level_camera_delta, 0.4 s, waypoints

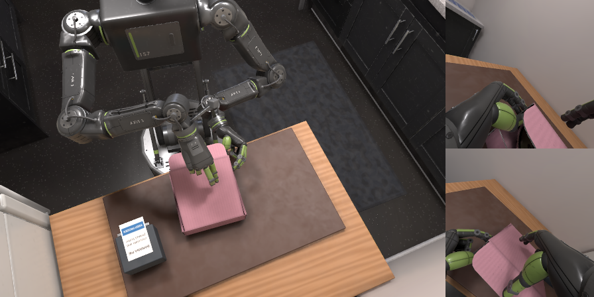R -74 974 381, 0 100 -1, 48 -1 -88, 96, tips 15 -12 123, 23 106 124, 7 106 125, -10 40 66, -21 39 59. L 11 1033 399, -12 24 -96, -99 0 13, 0, tips 15 -36 124, 24 -51 124, 6 -51 125, -10 -43 56, -22 -42 51. Camera 1139, -2 91 41, 100 2 0

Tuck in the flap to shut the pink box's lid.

R496522511496500497500t501500500i500499500m500500500r500500499l500500500 L500498500501500500500t502491497i498506497m500503499r500500500l501501501
